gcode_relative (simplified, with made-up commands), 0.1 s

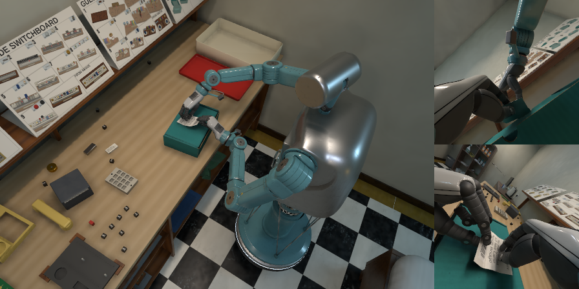R 617 24 898, 9 22 -97, 34 91 24, 3, tips 15 39 124, 21 56 125, 4 56 125. L 555 19 909, 90 -5 -43, -43 -6 -90, 0, tips 16 -41 124, 17 -53 125, 7 -45 63. Base. Camera 101 821 2017, 23 -54 -81, -86 -50 8

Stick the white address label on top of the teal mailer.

T1 G91 G1 X0.0 Y0.0 Z0.0 A0.0 B0.0 C0.0 S5.2
T1 M100 (thumb) 0.1 -1.0 0.6
